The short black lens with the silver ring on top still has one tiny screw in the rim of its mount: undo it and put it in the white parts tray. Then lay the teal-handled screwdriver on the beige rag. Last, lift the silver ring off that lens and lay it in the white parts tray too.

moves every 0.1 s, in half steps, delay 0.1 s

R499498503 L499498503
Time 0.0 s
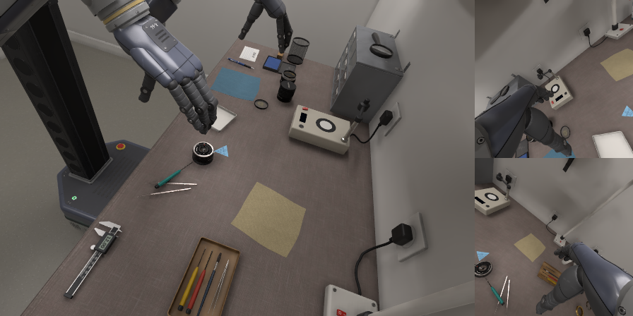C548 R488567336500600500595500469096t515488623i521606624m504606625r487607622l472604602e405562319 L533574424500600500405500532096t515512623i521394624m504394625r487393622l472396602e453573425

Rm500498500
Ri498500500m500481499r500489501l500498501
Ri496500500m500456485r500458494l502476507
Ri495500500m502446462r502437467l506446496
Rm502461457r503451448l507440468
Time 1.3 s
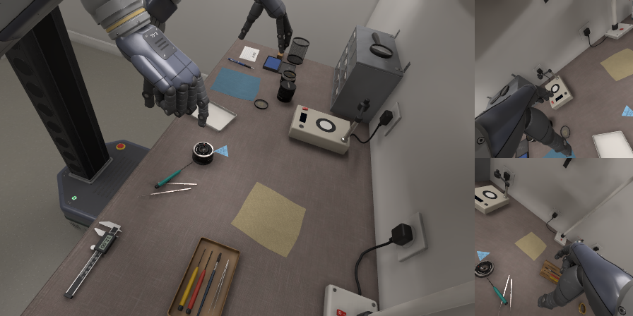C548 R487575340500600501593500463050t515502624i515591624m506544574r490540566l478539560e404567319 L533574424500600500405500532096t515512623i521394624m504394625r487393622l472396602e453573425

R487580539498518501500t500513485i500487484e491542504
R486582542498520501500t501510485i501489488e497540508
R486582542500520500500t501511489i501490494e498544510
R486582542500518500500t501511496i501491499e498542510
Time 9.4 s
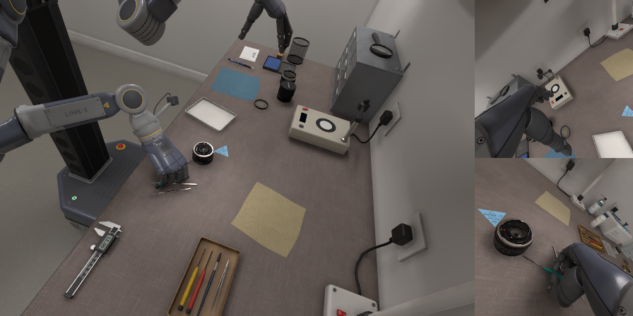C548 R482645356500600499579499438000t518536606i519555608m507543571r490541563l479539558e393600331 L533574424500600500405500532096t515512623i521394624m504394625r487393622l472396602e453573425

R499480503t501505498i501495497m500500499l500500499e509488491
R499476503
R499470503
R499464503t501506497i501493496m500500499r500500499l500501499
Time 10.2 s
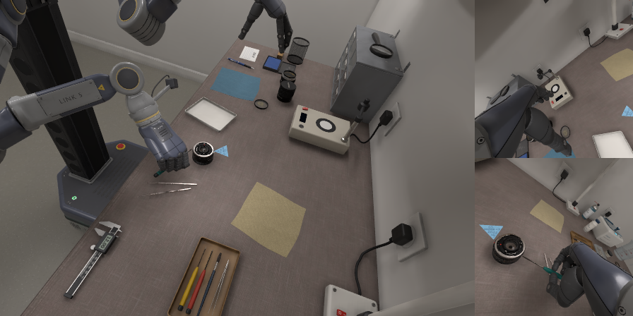C548 R482630356501600499579499438000t518537606i519555608m507543569r490541561l478540556e398594327 L533574424500600500405500532096t515512623i521394624m504394625r487393622l472396602e453573425

R499488503t501510495i501490494
Rt501511495i502489493m500500499
hold
Rt502512494i503488492m500500499r500501499l501500499
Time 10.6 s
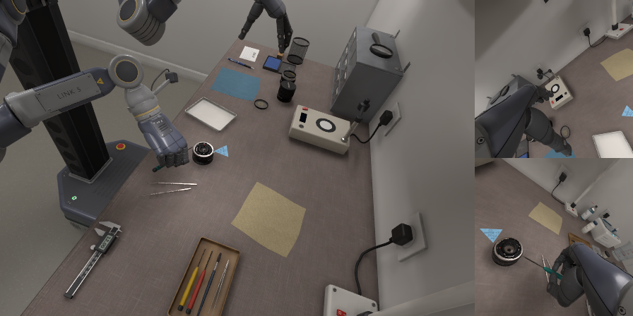C548 R482629357500600499579499439000t517537606i519555608m507544568r490541561l478540555e398594327 L533574424500600500405500532096t515512623i521394624m504394625r487393622l472396602e453573425

hold
Rt502513493i503487491m500500499
Lr500502500
Rt502514492i503486490m500500499r499500499 Li501500500m501500500r500520501l501508504
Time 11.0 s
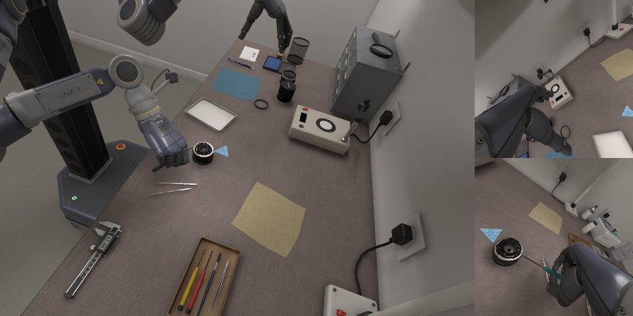C548 R482629357500600499579499438000t518537607i519555608m507544567r490542560l479540554e398594327 L533574424500600500405500532096t515512623i521394624m504394625r487394622l472396602e453573425

Li502500500r501551487l503537506
Rt502515491i503484489m500500499l500501499 Li502500500m502500500r502561457l507561486
Lr502539448l506551460
Rt502516490i503484488m500500499r500501499 Lr502513465l504524457
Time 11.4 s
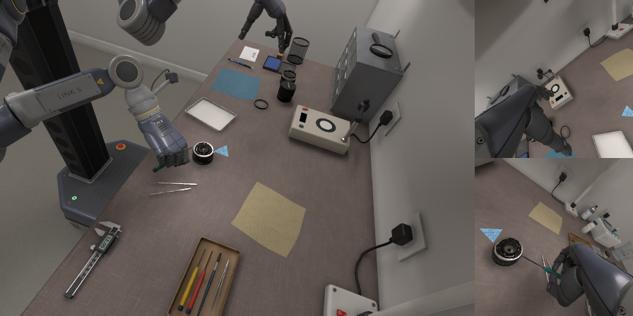C548 R482629357500600499579499438000t518537606i519554608m507544566r490542559l478541553e398594327 L533574424500600500405500532096t515512623i523394624m506394625r489459582l478458588e453573425

Lr501501488l500503472
Rt502518489i503483487m500501499r500501499l500500499 Ll500500492
R497494499 Lt500496501i500507501m500504500r500500496l500500496
R493478485t502519488i504482486m500500499r500500499 Li500508501m500505500
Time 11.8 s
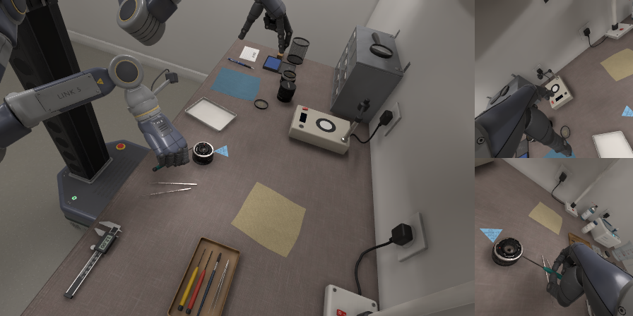C548 R482629356500600499579499438000t518537606i519554608m507545565r490543558l478541553e398594327 L533574424500600500405500532096t515511623i523397625m506395625r490460569l479462562e453573425

R488460473 Lt500496501m500505500
R483446462495496498500i504481485m500500499r500500499l500500499 Lt500495500m500505500
R482440456489492496500t503520487e468464482 L496502502t500495501i500502500m500502500
R485448458481490493500t503521487i505480484e467466484 L490514493500504500500t500488502i500506501m500505500r500499498l501499498
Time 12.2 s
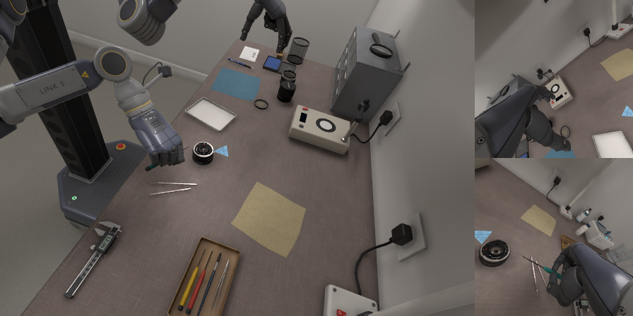C548 R479618348502600496581496441000t518537606i519554608m507545564r490542557l478541552e392588324 L533575424500600500405500532088t515505624i523403625m506401625r490460566l479461560e453574425

R490460467474486490500e466474489 L484528483500508500500t500499500i501500500m500502500r500499500l500499500
R490468474471484489500 L479538479500512500500m500501500
R491468476471484489500 L477542480500512500500r500500501l500500501
R492468477471484489500t503521486i505479483m500500499r500501499l501501499 L477542478500512500500
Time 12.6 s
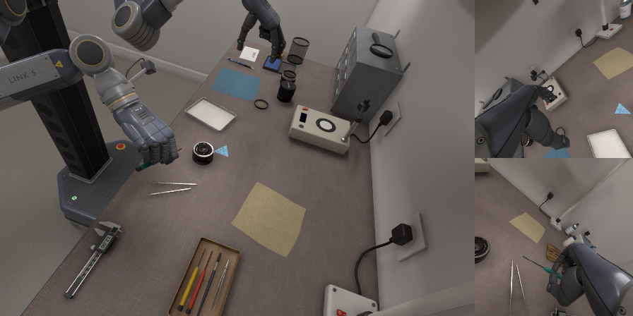C548 R477610340512596476586478453000t518537607i519554608m507545564r490542557l478541552e384583322 L529582419500600501408500539085t515503625i524404625m506403625r490459566l478461560e448580425

R493468475473484488500 L477542478497512499500
R493470475473484488500 L477542478497512499500
R491470476473484488500 L477538478500512500500
R492472477473484488500e449486508 L480534481500510500500
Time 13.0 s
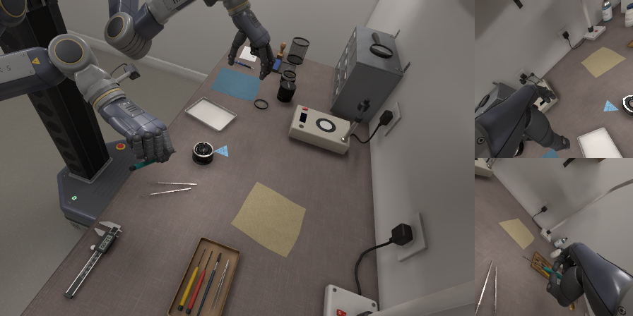C548 R476603333524588459588462470000t518537607i519554608m507545563r490543556l478542551e373581323 L524592414500600500412500547085t515503624i524403625m506403625r490460566l479461560e442587425

R493474479475486489500 L484528485500508500500
R494484487484492494500 L490514493
R497494499495496498500
L499500503
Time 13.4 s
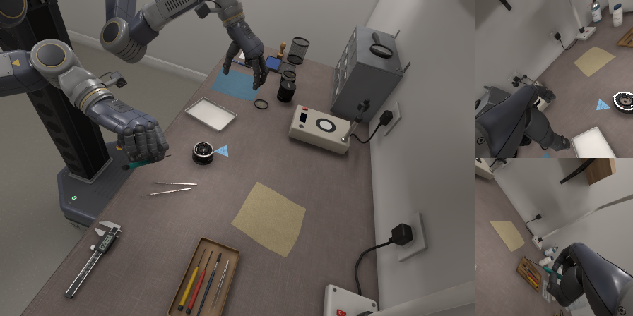C548 R476600330531581450587455482000t518537607i519554608m507545563r490543556l478542551e367579324 L522596411500600500414500550085t515503624i524403625m506403625r490460566l479461560e439589426

hold
hold
hold
L498496505
hold
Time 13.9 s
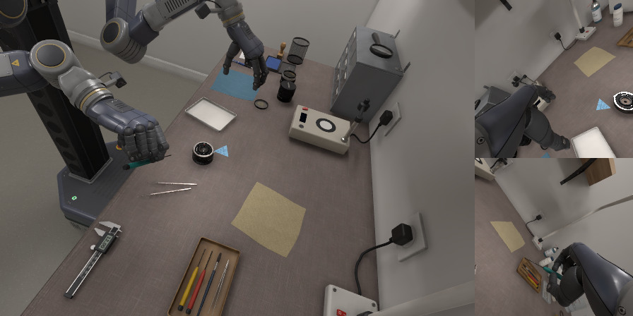C548 R476600330531581451587455482000t518537607i519554608m507545563r490543556l478542551e366579324 L522596411500600500414500550085t515503624i524403625m506403625r490460566l479461560e439589426

hold
hold
Le506506504
Le523526520
Le535540534
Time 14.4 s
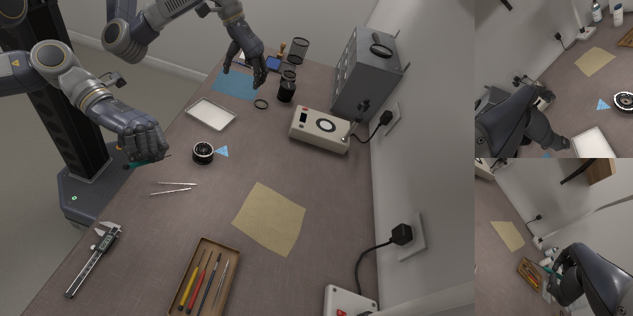C548 R476600330531581451587455482000t518537607i519554608m507545563r490543556l478542551e367579324 L522595411500600500414500550085t515503624i524403625m506403625r490460566l479461560e441592428

Le540540539
Le542538540
Le543532542
Le541526543
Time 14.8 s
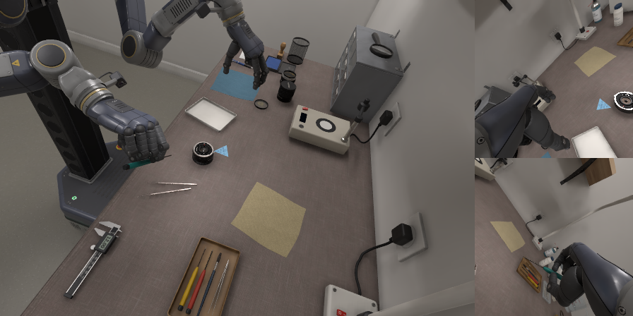C548 R476600330531581451587455482000t518537607i519554608m507545563r490543556l478542551e367579324 L522595411500600500414500550085t515503624i524403625m506403625r490460566l479461560e450600437

Le540522543
Le540520543
Le539516542
Le529508529
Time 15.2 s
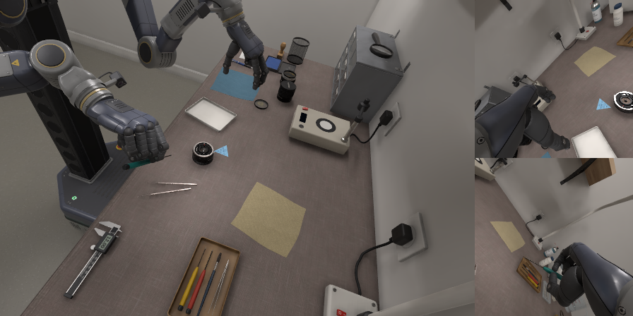C548 R476600330531581451587455482000t518537607i519554608m507545563r490543556l478542551e366579324 L522595411500600500414500550085t515503624i524403625m506403625r490460566l479461560e459605447

hold
hold
R498498501
L498496501
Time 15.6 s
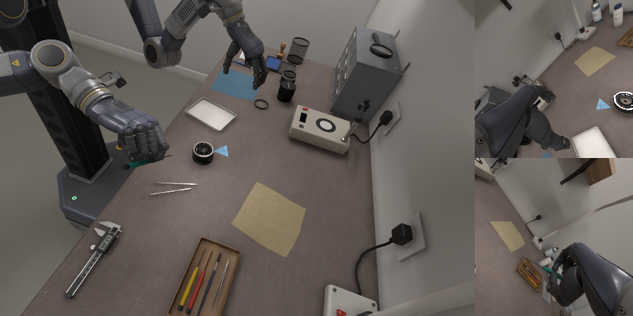C548 R476600330531581451587455482000t518537607i519554608m507545563r490543556l478542551e366579324 L522595411500600500414500550085t515503624i524403625m506403625r490460566l479461560e460605448

L499492494498502496500
L500486485497506493500e510498507
L499478474496508491500e518496511
L497472464493510490500e520492511
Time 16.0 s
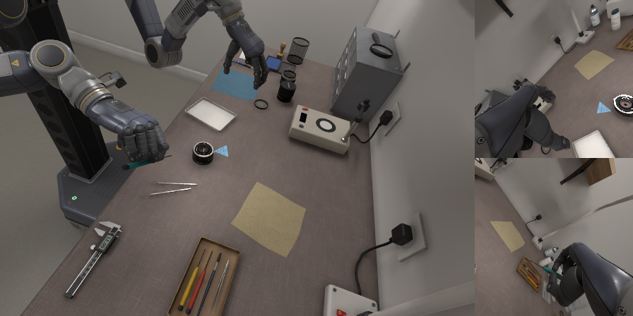C548 R476600330531581451587455482000t518537607i519554608m507545563r490543556l478542551e366579324 L522593408505600498416505553085t515503624i524403625m506403625r490460566l479461560e462605449

L493466455492514486500e520490511
L489466448493516484500e526490513
L484468441493516485500e530488517
L479474439492518486500e531486521
